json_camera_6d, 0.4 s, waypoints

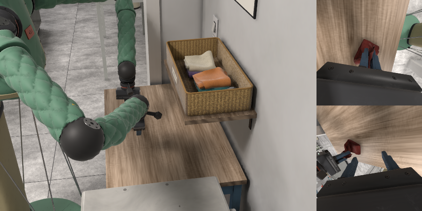R -90 85 1722, -5 41 91, 12 91 -40, 71. L -141 31 1902, 3 93 36, -100 1 5, 8. Base. Camera 1871, -3 -85 -52
{"right": {"position": [-0.090, 0.085, 1.722], "rotation": [0.991, -0.093, 0.098, 0.125, 0.909, -0.398], "gripper": 0.071}, "left": {"position": [-0.141, 0.031, 1.902], "rotation": [-0.044, 0.360, -0.932, -0.999, 0.011, 0.051], "gripper": 0.008}, "base": [0.000, 0.000, 0.000]}

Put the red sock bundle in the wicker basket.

{"right": {"position": [-0.090, 0.085, 1.722], "rotation": [0.991, -0.093, 0.098, 0.124, 0.909, -0.399], "gripper": 0.071}, "left": {"position": [-0.139, 0.031, 1.899], "rotation": [-0.117, 0.368, -0.922, -0.978, 0.121, 0.172], "gripper": 0.005}, "base": [0.000, 0.000, 0.000]}
